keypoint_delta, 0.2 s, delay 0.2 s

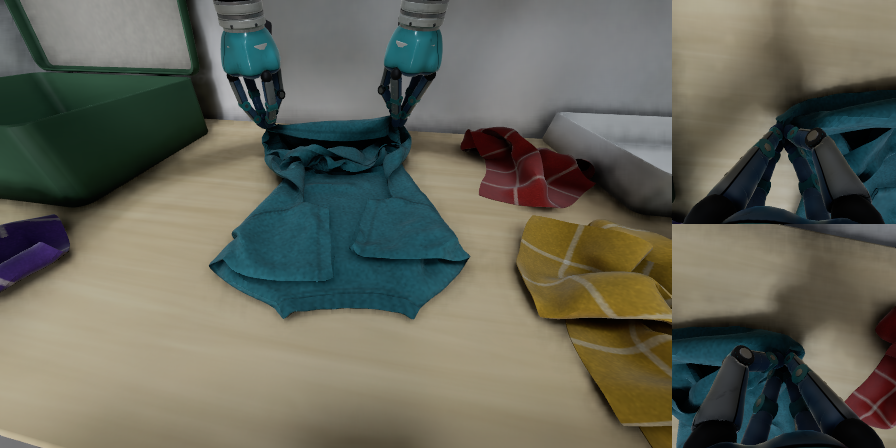R 112 128 448, -2 98 18, 70 14 -70, 0, tips 0 -8 117, 5 0 127, 0 5 127, -5 0 127. L -122 129 440, 1 98 17, 76 -12 64, 0, tips 0 8 124, 7 0 128, 0 -6 125, -6 0 124. Base. Head 0 40. Camera 1004, 0 64 77, 100 0 0

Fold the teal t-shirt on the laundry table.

R500509509501498505501499505t500513491i454500457m500452456r548500455 L499508510497499503504498509t500470476i451500456m500541459r537500462 E500500
